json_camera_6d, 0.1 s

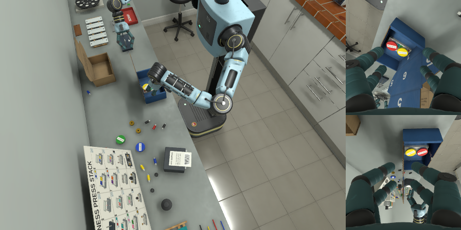R -277 -422 1104, 21 85 48, 95 -30 12, 26, tips 18 -21 131, 19 21 131, -19 20 131, -19 -20 131. L -90 -158 1000, -10 12 99, -62 77 -15, 62, tips 18 39 131, 19 -40 131, -19 -39 131, -19 39 131. Base. Camera 1883, -2 -45 -89
{"right": {"position": [-0.277, -0.422, 1.104], "rotation": [-0.247, -0.432, 0.867, 0.946, -0.303, 0.119], "gripper": 0.026, "thumb": [0.018, -0.021, 0.131], "index": [0.019, 0.021, 0.131], "middle": [-0.019, 0.020, 0.131], "ring": [-0.019, -0.020, 0.131]}, "left": {"position": [-0.090, -0.158, 1.000], "rotation": [0.779, 0.627, 0.000, -0.620, 0.770, -0.153], "gripper": 0.062, "thumb": [0.018, 0.039, 0.131], "index": [0.019, -0.040, 0.131], "middle": [-0.019, -0.039, 0.131], "ring": [-0.019, 0.039, 0.131]}, "base": [0.000, 0.000, 0.000]}

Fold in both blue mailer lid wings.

{"right": {"position": [-0.277, -0.422, 1.104], "rotation": [-0.246, -0.433, 0.867, 0.946, -0.302, 0.118], "gripper": 0.026, "thumb": [0.018, -0.021, 0.131], "index": [0.019, 0.021, 0.131], "middle": [-0.019, 0.021, 0.131], "ring": [-0.019, -0.021, 0.131]}, "left": {"position": [-0.093, -0.138, 0.966], "rotation": [0.508, 0.857, 0.088, -0.851, 0.515, -0.104], "gripper": 0.062, "thumb": [0.018, 0.039, 0.131], "index": [0.019, -0.039, 0.131], "middle": [-0.019, -0.040, 0.131], "ring": [-0.019, 0.039, 0.131]}, "base": [0.000, 0.000, 0.000]}
